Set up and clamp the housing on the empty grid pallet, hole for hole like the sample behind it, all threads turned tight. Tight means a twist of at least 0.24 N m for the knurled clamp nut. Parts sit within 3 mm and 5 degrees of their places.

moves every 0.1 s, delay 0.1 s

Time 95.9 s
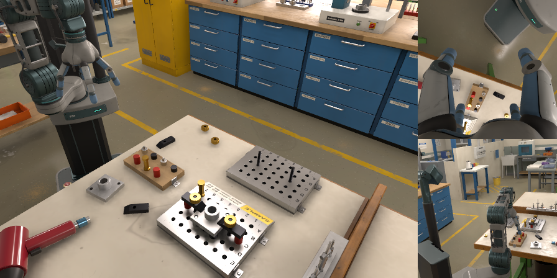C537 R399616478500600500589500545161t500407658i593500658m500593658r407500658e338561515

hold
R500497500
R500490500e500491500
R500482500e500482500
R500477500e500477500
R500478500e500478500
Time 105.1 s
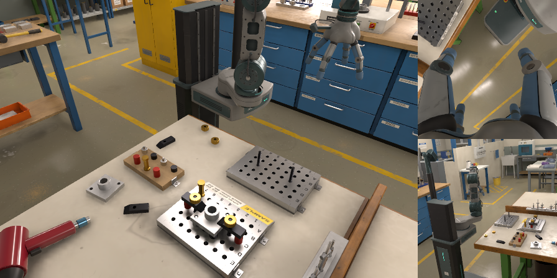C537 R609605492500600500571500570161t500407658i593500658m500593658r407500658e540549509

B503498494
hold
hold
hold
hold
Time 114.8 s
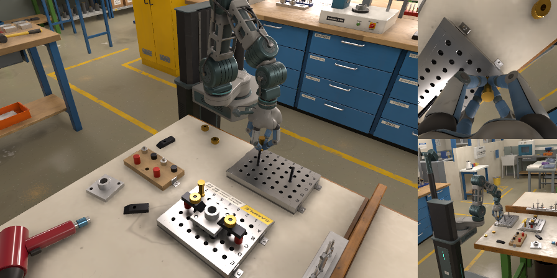C537 R547660455500600500564500577009t500486655i515500655m500514656r486500655e516550502

R500504500
R500504500
R500504500
R500504500
R500504500
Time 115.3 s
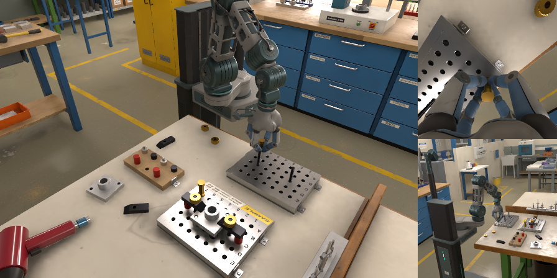C537 R547663455500600500564500577009t500486655i515500655m500514656r486500655e517551500

R500504500
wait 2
Rt500512493i480500488m500480487r519500488
Rt500504498i494500497m500494497r506500497
R500499500t500499500i501500500m500501500r499500500
Rt500497500i503500500m500503500r497500500
R500498500t500494500i505500500m500505500r495500500
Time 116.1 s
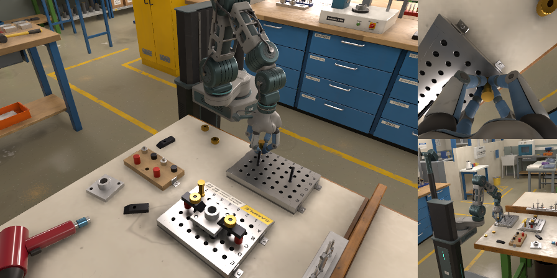C537 R547664455500600500564500577013t500484656i516500656m500516656r484500656e518551500

R500496500t500490501i510500501m500509501r490500501
R500488500i508500501m500509501
R500479500i506500501m500506501
R500469500t500498501i502500501r497500501
R497463499500501500500i501500501
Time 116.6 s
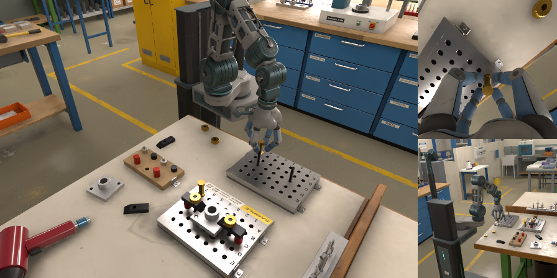C537 R547657455500600500564500577033t500474657i526500657m500526657r475500657e514550505

R484467495500503500500
R468475491501505500500
R454485486501508500500
R446492483500510500500e483501503
R443496482500512501500
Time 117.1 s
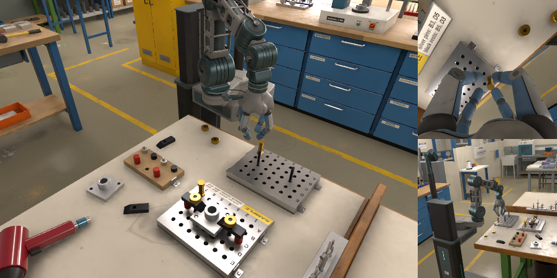C537 R532644450500600500571499571033t500474658i526500657m500526657r474500657e506549511

R442498483500514501500
R443500482500514500500
R442500482499514500500
R442500482499514501500
R443500482500515501500
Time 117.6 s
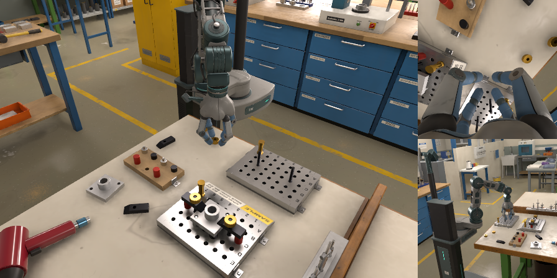C537 R501643440501600500586499551033t500474658i526500657m500526657r474500657e499551506

R443501482500515501500
R443503482499514501500
R444508483499514501500
R446515483499514501500
R455527486500513501500
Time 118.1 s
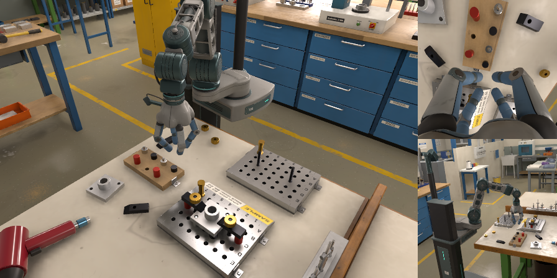C537 R471645431500600500596500526033t500474658i526500657m500526657r474500657e489556494

R466536489500512500500
R482539493499510501500
R495536497499507501500
R502527500
R502517500
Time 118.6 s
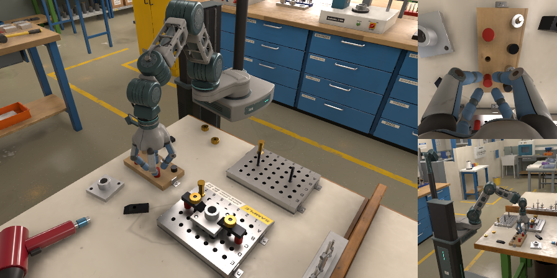C537 R459663427500600501600499509033t500474658i526500657m500526657r474500657e482563484

R501508500
hold
hold
hold
Rt500506500i494500500m500495500r505500500
